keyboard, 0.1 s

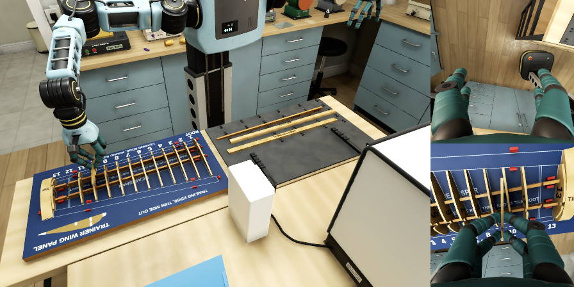R -364 533 549, 1 100 0, -98 1 -22, 0, tips 18 -7 131, 19 7 131, -19 7 131, -19 -7 131. L 597 371 1166, 0 100 0, -83 0 -55, 112, tips 19 66 131, 19 -66 131, -19 -66 131, -19 66 131. Base. Camera 1482, -2 66 75, 100 3 0

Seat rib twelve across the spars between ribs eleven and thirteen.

R> a14 s7 q2
